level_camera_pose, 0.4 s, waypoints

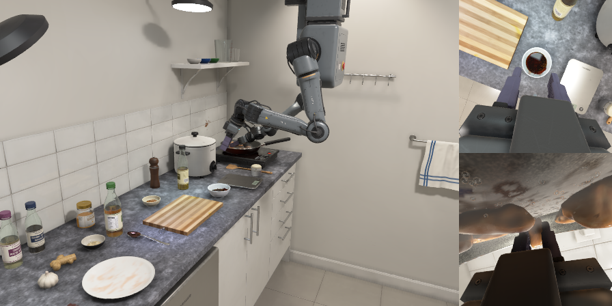R 31 614 2329, -79 49 37, -47 -9 -88, 23. L -17 442 1652, -41 91 8, 20 0 98, 46. Base. Camera 708, 0 28 96, 100 -1 0
R508653832421549537453491412023 L496610663459591508520500598046 B500500500

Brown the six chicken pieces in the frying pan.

R508655832418543538454491412022
